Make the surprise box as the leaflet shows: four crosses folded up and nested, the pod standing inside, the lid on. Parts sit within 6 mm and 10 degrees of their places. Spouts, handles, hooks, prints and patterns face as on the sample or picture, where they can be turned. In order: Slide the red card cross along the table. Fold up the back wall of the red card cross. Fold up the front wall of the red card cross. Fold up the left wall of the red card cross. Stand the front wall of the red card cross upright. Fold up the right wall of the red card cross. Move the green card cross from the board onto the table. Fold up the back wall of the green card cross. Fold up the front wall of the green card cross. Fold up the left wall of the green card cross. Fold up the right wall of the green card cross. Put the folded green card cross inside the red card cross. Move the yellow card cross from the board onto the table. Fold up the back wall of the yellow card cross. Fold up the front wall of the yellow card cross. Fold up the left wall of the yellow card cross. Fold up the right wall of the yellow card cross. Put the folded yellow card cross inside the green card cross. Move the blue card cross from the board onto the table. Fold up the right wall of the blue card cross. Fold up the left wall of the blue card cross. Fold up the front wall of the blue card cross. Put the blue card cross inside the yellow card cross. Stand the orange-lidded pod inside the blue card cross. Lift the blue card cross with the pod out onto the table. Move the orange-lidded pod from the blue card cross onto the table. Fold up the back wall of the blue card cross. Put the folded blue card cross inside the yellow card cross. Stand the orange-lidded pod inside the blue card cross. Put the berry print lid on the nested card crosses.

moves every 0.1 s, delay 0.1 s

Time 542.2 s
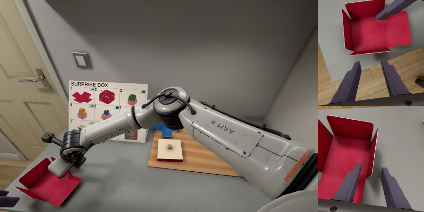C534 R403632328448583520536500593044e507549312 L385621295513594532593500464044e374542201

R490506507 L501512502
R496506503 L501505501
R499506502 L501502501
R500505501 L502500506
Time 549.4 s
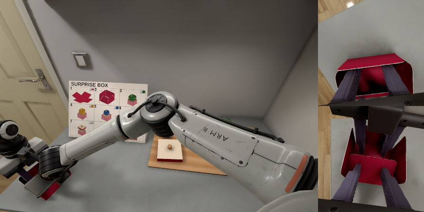C534 R401626313446582521537500593044e505542311 L384637320501600500537500593044e398549250

R524469493498501496500 L501497499
R522483498497503498540 L501488499
R534493508492510499540e525486516 L501472500
R548496518488517500540 L503459498500501500500
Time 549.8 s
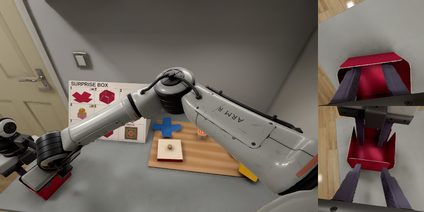C534 R413617313451585520544505590049e514532317 L385631320501600499537500593044e396545248

R557499524486522500540 L508457493500507500500
R559501525485524499524 L512462487500514500500e485472481
R559501525485525499500 L515476481500521500500e485477480
R560501525485525499500 L517489478500525500500
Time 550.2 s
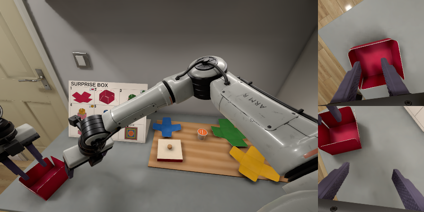C534 R439616323457589517572522566094e536530327 L390615315500600500555500584044e390534240

R560502526486525498500 L514497483500520500500
R559501526487525498500e550496504 L508498490500512500500
R559501526487526498500 L504499495500506500500
R560501526488526498500
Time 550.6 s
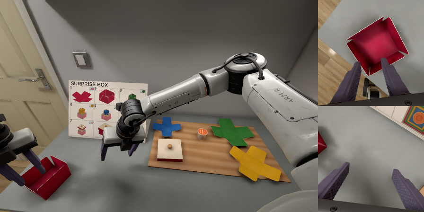C534 R465616335464592514591531528094e560529329 L394613309500600501572500570044e386532235

R560501526489526497500
R559501525489526497500
R559501525489526497500e541500489
R559501526490527497500
